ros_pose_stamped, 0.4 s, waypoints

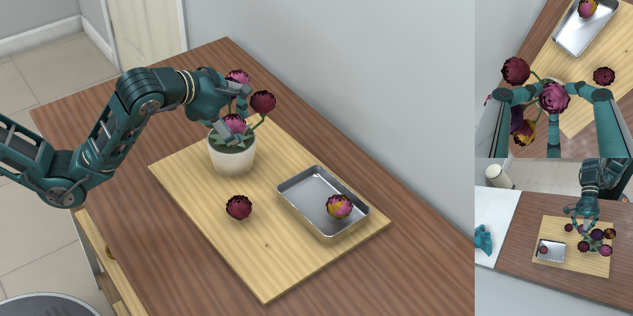R 562 -274 180, 50 -7 -87, -87 -2 -49, 42, tips 0 -30 152, 25 14 152, -26 15 152. Base. Camera 39 -948 915, 44 57 -70, 76 -65 -4
pose: {position: {x: 0.5623, y: -0.2735, z: 0.1803}, orientation: {x: -0.685, y: 0.681, z: -0.207, w: 0.156}}
gripper: {position: 0.0421}
thumb: {thumb_x: 0.0000, thumb_y: -0.0296, thumb_z: 0.1520}
index: {index_x: 0.0248, index_y: 0.0143, index_z: 0.1518}
middle: {middle_x: -0.0259, middle_y: 0.0149, middle_z: 0.1518}
base: {forward: 0.0000, left: 0.0000, turn_left: 0.000}

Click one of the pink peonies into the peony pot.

pose: {position: {x: 0.5620, y: -0.2737, z: 0.1697}, orientation: {x: -0.685, y: 0.681, z: -0.207, w: 0.156}}
gripper: {position: 0.0272}
thumb: {thumb_x: 0.0000, thumb_y: -0.0093, thumb_z: 0.1441}
index: {index_x: 0.0018, index_y: -0.0007, index_z: 0.1389}
middle: {middle_x: -0.0029, middle_y: 0.0015, middle_z: 0.1398}
base: {forward: -0.0005, left: 0.0000, turn_left: 0.000}
